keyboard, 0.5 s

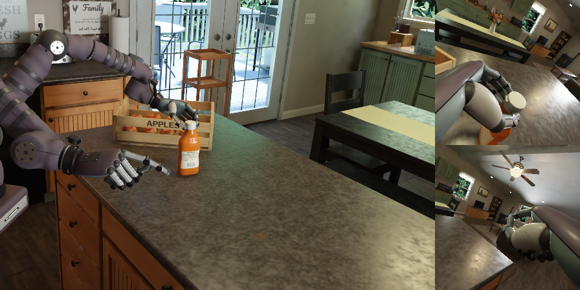R -134 500 902, 70 71 9, 71 -66 -25, 0, tips 35 88 105, 29 118 140, 5 32 67, -9 30 61, -22 31 56. L -54 573 1538, 55 47 -68, -78 0 -63, 32, tips 13 -16 139, 21 -64 141, 4 -64 141, -13 -61 135, -27 -59 121. Camera 766, 3 39 92, 100 -9 0

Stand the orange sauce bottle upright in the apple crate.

L> a1 r22 w3 x15 thumb 1 0 1
